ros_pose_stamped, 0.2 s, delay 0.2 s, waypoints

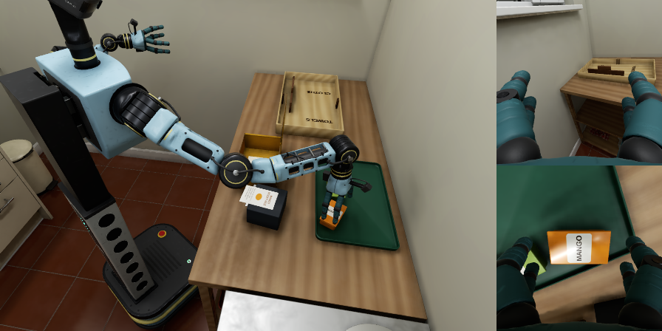R 422 -674 929, 2 -14 -99, -99 -15 0, 110, tips 19 -63 131, 19 63 131, -19 63 131, -19 -63 131. L 485 290 1192, 90 -43 -7, -44 -88 -20, 112, tips 19 66 131, 19 -66 131, -19 -66 131, -19 66 131. Base. Camera -221 -877 1679, 53 49 -69, 68 -73 0
right_pose: {position: {x: 0.4222, y: -0.6743, z: 0.9286}, orientation: {x: 0.756, y: -0.651, z: 0.055, w: 0.046}}
right_gripper: {position: 0.1100}
right_thumb: {thumb_x: 0.0186, thumb_y: -0.0632, thumb_z: 0.1311}
right_index: {index_x: 0.0186, index_y: 0.0630, index_z: 0.1310}
right_middle: {middle_x: -0.0186, middle_y: 0.0628, middle_z: 0.1311}
right_ring: {ring_x: -0.0186, ring_y: -0.0627, ring_z: 0.1311}
left_pose: {position: {x: 0.4850, y: 0.2897, z: 1.1922}, orientation: {x: 0.694, y: -0.233, z: 0.676, w: 0.082}}
left_gripper: {position: 0.1117}
left_thumb: {thumb_x: 0.0186, thumb_y: 0.0661, thumb_z: 0.1310}
left_index: {index_x: 0.0186, index_y: -0.0661, index_z: 0.1310}
left_middle: {middle_x: -0.0186, middle_y: -0.0661, middle_z: 0.1310}
left_ring: {ring_x: -0.0186, ring_y: 0.0662, ring_z: 0.1310}
base: {forward: 0.0000, left: 0.0000, turn_left: 0.000}

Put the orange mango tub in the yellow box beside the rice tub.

right_pose: {position: {x: 0.4223, y: -0.6746, z: 0.9065}, orientation: {x: 0.759, y: -0.647, z: 0.057, w: 0.046}}
right_gripper: {position: 0.1102}
right_thumb: {thumb_x: 0.0186, thumb_y: -0.0634, thumb_z: 0.1312}
right_index: {index_x: 0.0186, index_y: 0.0633, index_z: 0.1309}
right_middle: {middle_x: -0.0186, middle_y: 0.0632, middle_z: 0.1310}
right_ring: {ring_x: -0.0186, ring_y: -0.0630, ring_z: 0.1310}
left_pose: {position: {x: 0.4850, y: 0.2896, z: 1.1923}, orientation: {x: 0.693, y: -0.233, z: 0.677, w: 0.083}}
base: {forward: 0.0000, left: 0.0003, turn_left: 0.000}
